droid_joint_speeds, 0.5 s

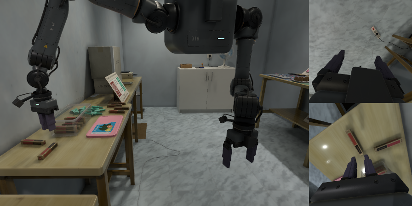R joints -32 113 -73 90 17 19 -42, 54 -729 101, 0 0 -100, -58 -82 0, 25. L joints 8 -6 -38 86 -1 -96 40, 391 -38 14, 0 0 -100, 0 -100 0, 94. Torso joints 440. Base. Camera 836 -485 408, -92 27 -29, 28 96 -1

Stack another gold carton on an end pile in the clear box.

[-0.19, -0.14, 0.41, -0.20, -0.24, 0.05, -0.56, 0.73, 0.00, 0.00, 0.00, 0.00, 0.00, 0.00, 0.00, 0.00, 0.000, 0.000, 0.000, 0.000]
